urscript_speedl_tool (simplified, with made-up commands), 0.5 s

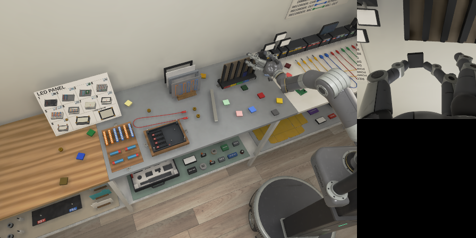R 531 1080 1186, -35 3 93, -94 -1 -35, 35, tips 0 -31 176, 30 100 173, 0 28 178, -30 100 173. Base. Camera 1334, 0 84 54, 100 0 0

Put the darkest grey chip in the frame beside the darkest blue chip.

speedl(in_tool([0.026, 0.000, 0.042, -0.02, -0.14, -0.02]), a=5)
rq_move(220)
set_thumb([0.000, 0.000, 0.000])
set_index([0.000, 0.000, 0.000])
set_middle([0.000, 0.000, 0.000])
set_ring([0.000, 0.000, 0.000])
set_base([0.000, 0.000, 0.000])
